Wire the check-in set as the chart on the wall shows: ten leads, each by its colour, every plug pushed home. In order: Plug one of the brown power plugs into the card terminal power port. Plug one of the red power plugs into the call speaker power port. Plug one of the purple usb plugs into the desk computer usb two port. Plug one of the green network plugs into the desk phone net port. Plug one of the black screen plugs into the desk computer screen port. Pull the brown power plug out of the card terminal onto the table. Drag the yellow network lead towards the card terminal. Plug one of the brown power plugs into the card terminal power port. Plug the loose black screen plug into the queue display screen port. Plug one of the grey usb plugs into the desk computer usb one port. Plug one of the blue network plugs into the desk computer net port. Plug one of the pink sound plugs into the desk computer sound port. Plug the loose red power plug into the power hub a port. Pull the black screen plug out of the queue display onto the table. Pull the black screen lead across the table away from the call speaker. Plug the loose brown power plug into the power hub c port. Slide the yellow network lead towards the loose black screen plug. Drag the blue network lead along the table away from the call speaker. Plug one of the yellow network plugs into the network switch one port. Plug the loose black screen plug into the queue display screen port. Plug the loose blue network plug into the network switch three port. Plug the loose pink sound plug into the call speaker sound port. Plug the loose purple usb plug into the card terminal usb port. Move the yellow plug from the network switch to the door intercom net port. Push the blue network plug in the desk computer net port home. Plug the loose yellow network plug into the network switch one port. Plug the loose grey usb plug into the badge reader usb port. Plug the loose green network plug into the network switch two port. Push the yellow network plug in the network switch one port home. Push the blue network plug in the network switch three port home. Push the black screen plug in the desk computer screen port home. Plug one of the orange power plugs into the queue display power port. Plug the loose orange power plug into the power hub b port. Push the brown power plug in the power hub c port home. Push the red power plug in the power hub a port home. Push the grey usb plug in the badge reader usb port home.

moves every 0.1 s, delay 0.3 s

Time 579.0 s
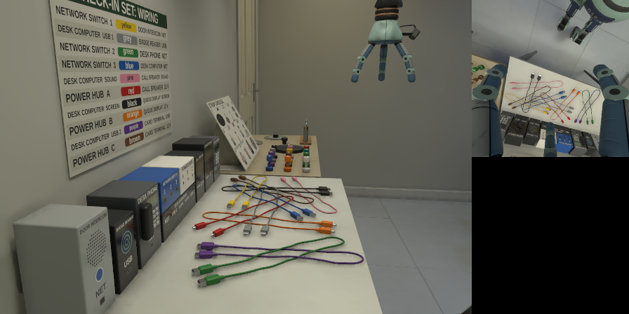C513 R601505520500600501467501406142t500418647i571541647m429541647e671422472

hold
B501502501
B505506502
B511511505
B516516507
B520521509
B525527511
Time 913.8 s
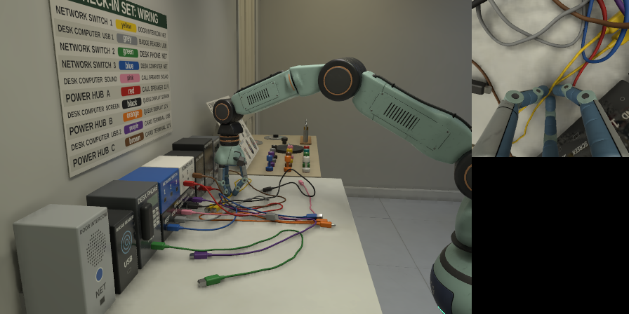C513 R494591532500600500401500514007t500490647i511506647m490506647e566505489

Rt500504499i493496499m507496499
Rt500502498i496498498m506496498
Rt500509496i491495495m509495495
Rt500513494i486493492m513493492
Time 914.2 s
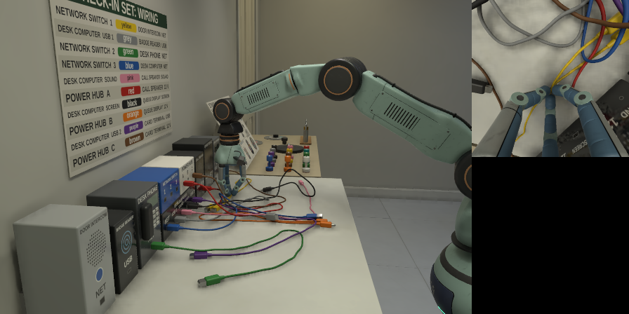C513 R494590532500600500401500514005t500492649i510506649m491505649e566505489

Rt500516492i482491489m516491489
hold
Ri483490490
hold
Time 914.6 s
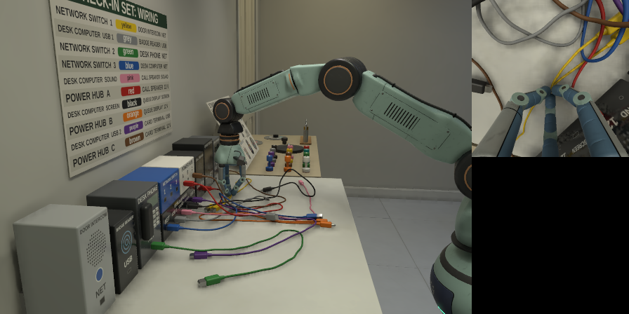C513 R494590532500600500401500514002t500493648i509506648m493505648e566505489

R501502500
R502502500
hold
hold
hold
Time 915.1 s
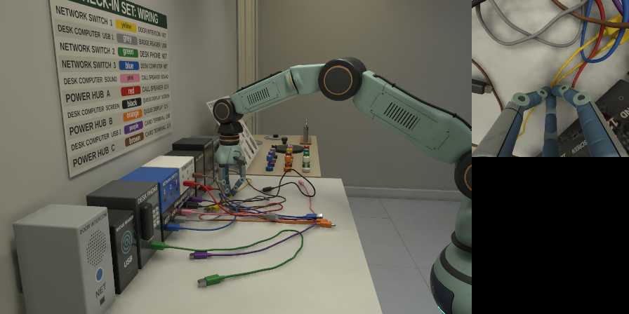C513 R494590532500600500401500514002t500494648i509505648m493505648e566505489

hold
R500498500t500512494i485491491m513491491
R500494500t500505496i491495494m507494495
R500489500t500490498i504503497m494502498
R500486500500500501500t500495499i500500498m498500499
R499486498501500506500t500484499i511507499m486507499
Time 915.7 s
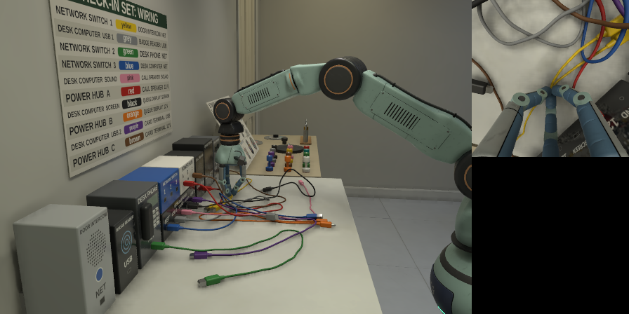C513 R494590532500600500401500514002t500494648i509505648m493506648e567505489

R498488496502500512500t500481500i516509501m483510501
R497488494502500516500t500485500
R497490494502500518500
R496494494503500519500
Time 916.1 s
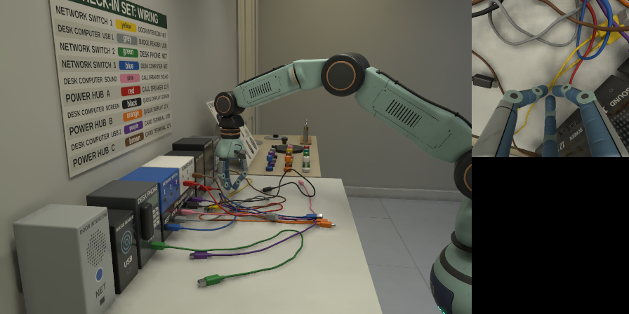C513 R494584532494600501401494514020t500481646i515509646m485508646e571498487

R496497494503500519500m499500500
R497500494502501518500
R498503495502501516500
R498504496502500512500
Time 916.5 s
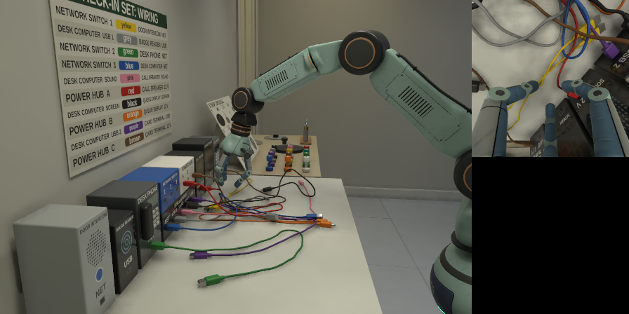C513 R491581529467594505407467513044t500470647i526515647m474515647e580487482

R498503498501500508500
R499501499501500505500
hold
R500500500
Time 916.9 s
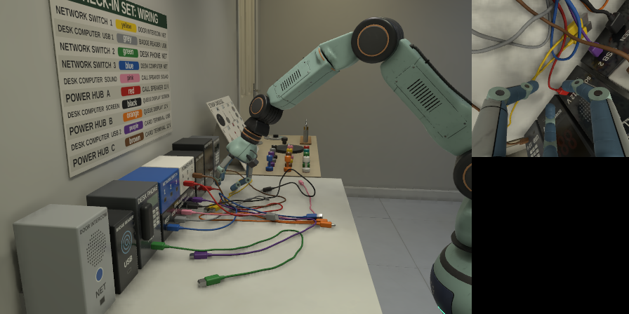C513 R490581527448585508416448512045t500470647i526515647m474515647e583483480

hold
hold
hold
R497503494
R495506488
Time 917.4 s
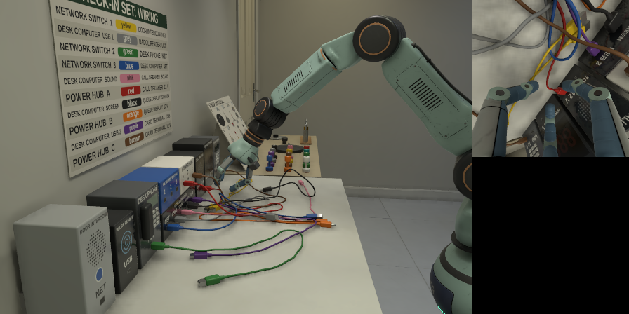C513 R490582527446584508417445512045t500470647i526515647m474515647e584483480

R495508488
R497508491
R498508495
R499506498
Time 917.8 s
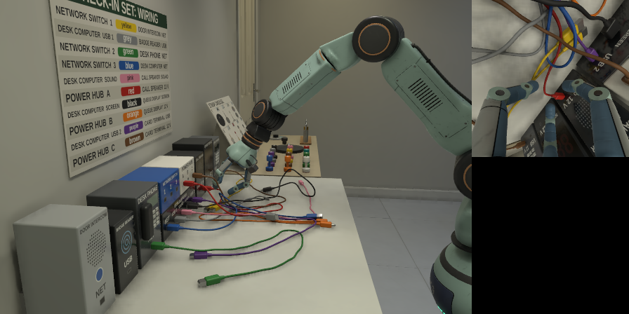C513 R488584523446584508417445512045t500470647i526515647m474515647e582483479

R500503500
R500502501
R501501502
R502501503
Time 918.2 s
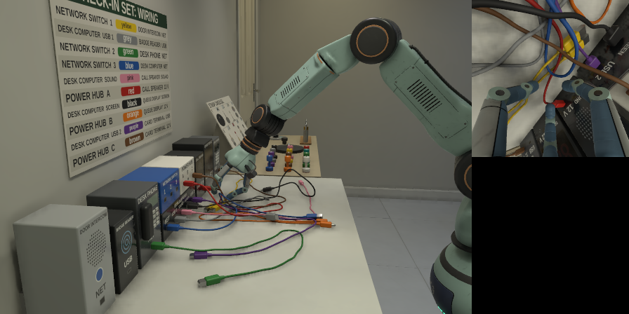C513 R487586522446584508417445512044t500470646i526515647m474515647e581484479

R503501505
R504500507
R504500508t500498501
R504500509
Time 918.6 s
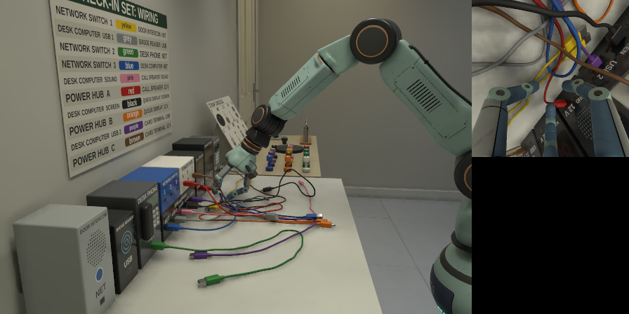C513 R488587523446584508417445512044t500471646i526515647m474515647e582484479

R505500510t500498501
R506501510
R506501510
R505501510t500497501
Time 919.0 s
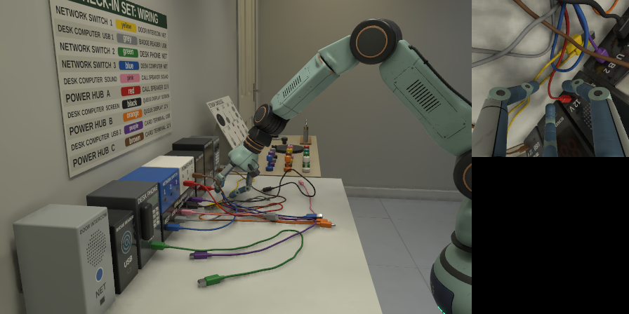C513 R490586527446584508417445512044t500471647i526515647m474515647e582484481

R504501509
R504501507
R503501505t500496501
R502501504
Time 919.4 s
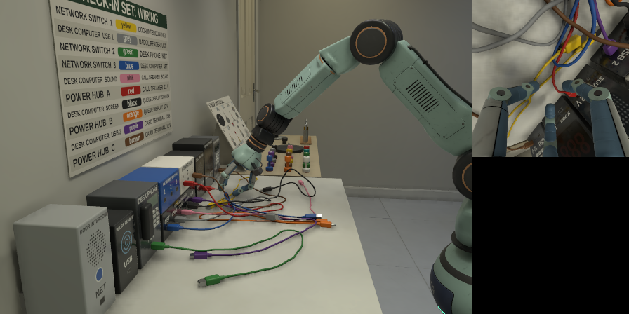C513 R493586531446584508417445512044t500471647i526515647m474515647e583484482

hold
Rt500496501
hold
Rt500495501
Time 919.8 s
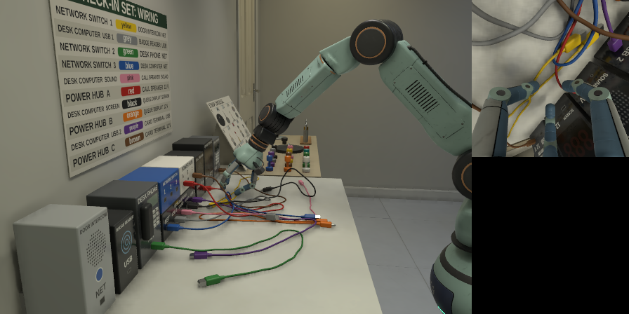C513 R494586533446584508417445512044t500471647i526515647m474515647e583484483

R500501501
R501501503
R502501505
R503501507
R505501509
R505501510
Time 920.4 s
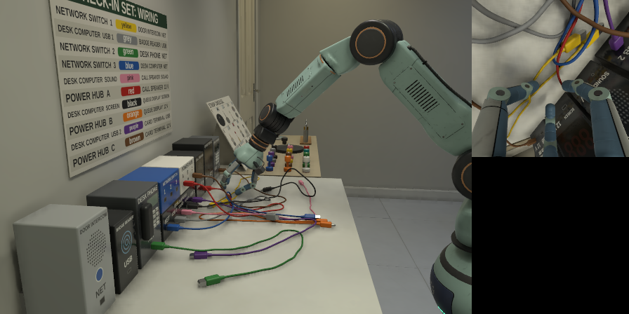C513 R494586534446584508417445512044t500470647i526515647m474515647e583484483

R505501510
R505502510
R505502510
R505501510
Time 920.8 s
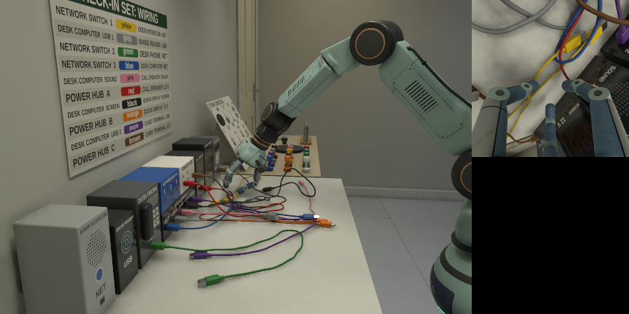C513 R496586538446584508417445512045t500470647i526515647m474515647e584485485

R504501508
R503501506
R502501504
hold
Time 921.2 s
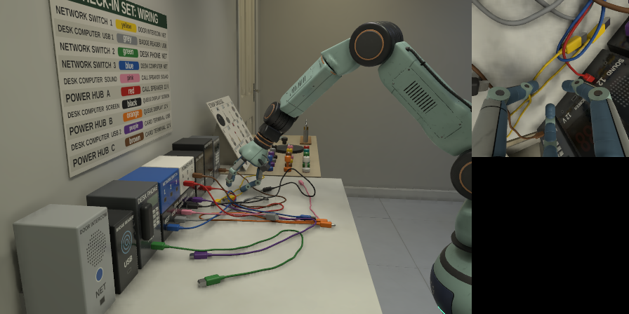C513 R498586542446584508417445512045t500470647i526515647m474515647e584485487

hold
hold
hold
R501501503500500499500
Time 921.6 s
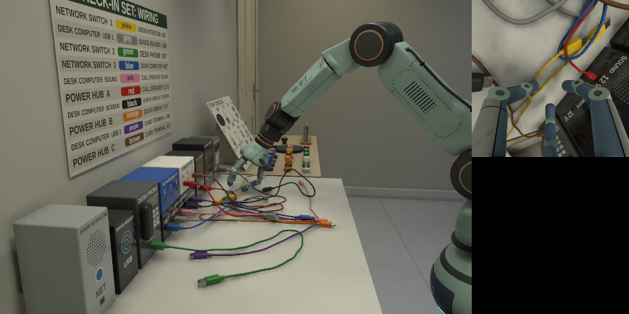C513 R499586542446584508417445512045t500470647i526515647m474515647e584485487

R501502506500500498500
R501502509500500498500
R502502510500500498500
R503502511500499497500
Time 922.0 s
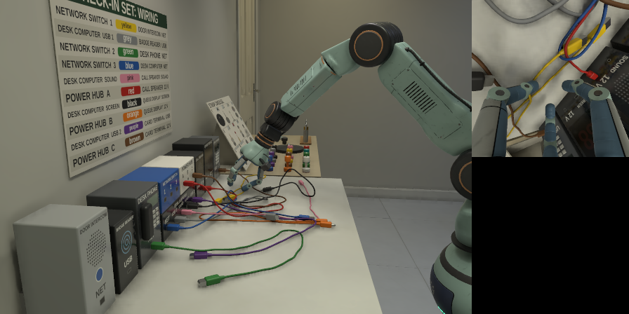C513 R499586544447585508416447513045t500470647i526515647m474515647e584486488

R503502512500500497500
R503502512500500497500
R503501512500500497500
R503502511500500497500
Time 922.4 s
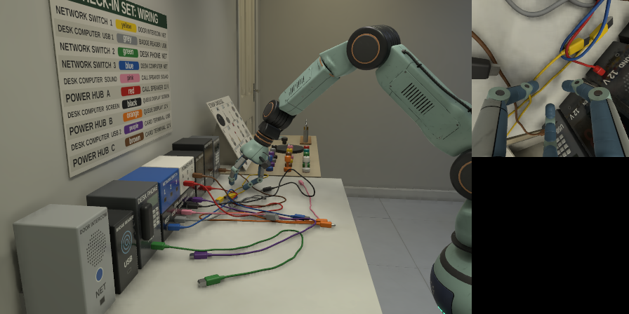C513 R500587547450586507414450513044t500470646i526515647m474515647e584487490

R503502509
R502501508500499499500
R501501506500499499500
hold
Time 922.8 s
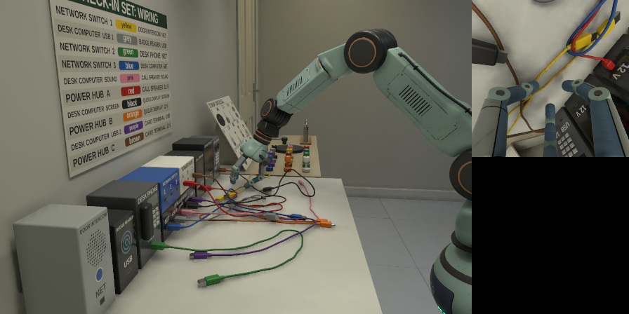C513 R501587551453588507413453514044t500471646i526515647m474515647e583489492

Rt500495502
hold
Rt500494502
R500502501
R499501499t500494501
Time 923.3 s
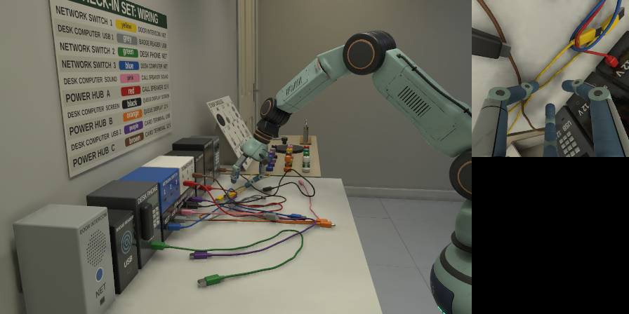C513 R502587552454589506412454513044t500471647i526515647m474515647e583490493

R499500498
R498497497
R498493497501500499500t500503501i495497500m505497500
R498489497500500497500t500512500
R498486495499500494500t500510499i495497500m505497500
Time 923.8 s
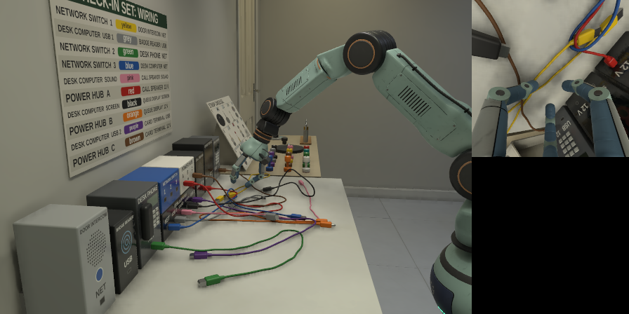C513 R501586552454589506412454513046t500467647i526515647m474515647e583489493

R497485490499500493500t500508499i495497500m505497500
R496484485499500492500t500504499i497499499m503499499
R494486480499500492500t500507498i492496497m508496497
R493489478499500493500t500503499i496498499m504498499
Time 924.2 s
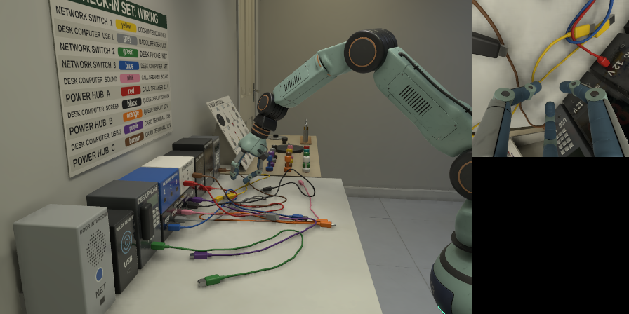C513 R501581550460591506410459513032t500477647i521512647m479512647e583488490

R493492478499500493500t500506497i491495496m509495496
R493495480499500492500t500497501i502501502m498501502
R494498483499499492500m497502502
R495499487499499493500
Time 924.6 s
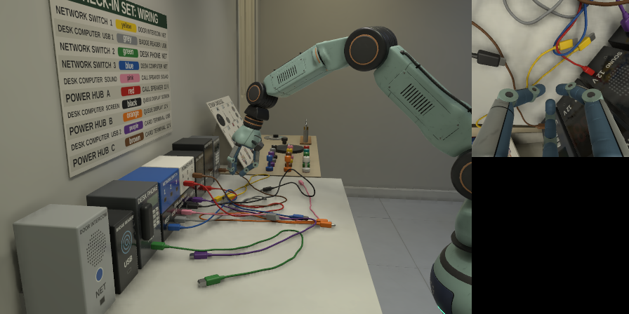C513 R499576541470595505406470514019t500483646i515509645m485509645e581488486

R497500493499500496500
hold
Rm499500500
hold
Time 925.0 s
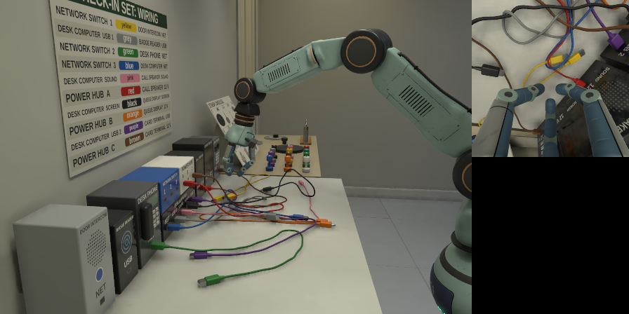C513 R496575534480598503403480514023t500480647i517510647m484510647e577490485

R501500500500501500500t500501500i499499500m501499500
R505501501499506497500t500504499i494496498m505497498
R510502502498512493500t500501500i499499500m501500500
R513506503497514491500t500504499i495497498m505497498
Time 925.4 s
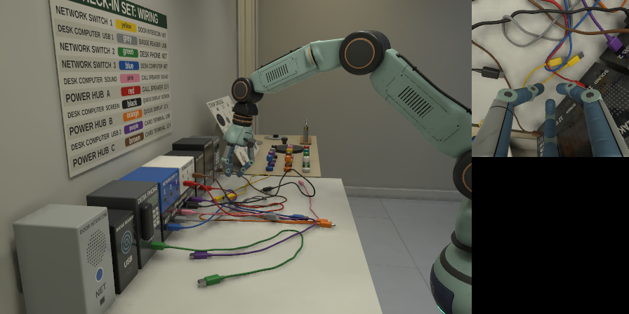C513 R496575534481598503403480515024t500480647i517510647m483510647e577490485

R514510503497514491500t500500501i501501501m499500501
R511515502497514491500
R506518501498514492500m498501501
R502519500499509495500i501501500
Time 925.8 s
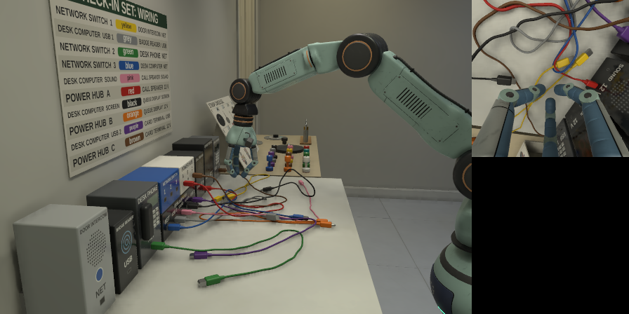C513 R502578535492600502406492534015t500484646i513507646m487508646e576492487

R500516500
R500514500
R500513500
R500511500
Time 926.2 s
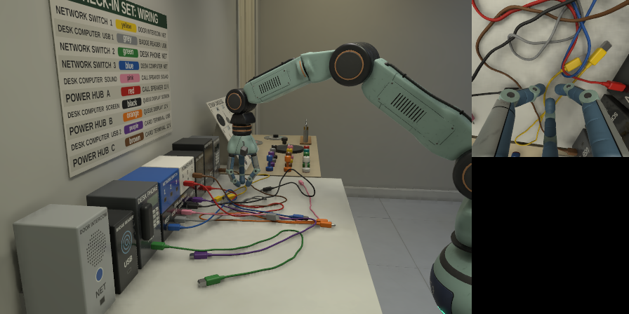C513 R504585535500600500411500546019t500482647i515509647m485508647e572497489

R500509500
R500506500
R500503499
hold
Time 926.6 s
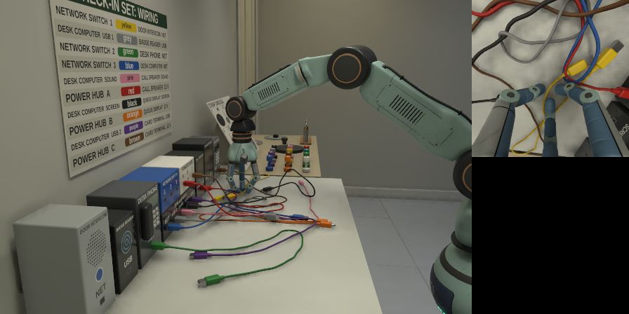C513 R504590536500600500411500546019t500482647i515509647m485508647e571499489

R500501500t500506500i496497500m504498500
R501501500
Rt500506500i496497500m504498500
Rt500506500i496497500m505497500
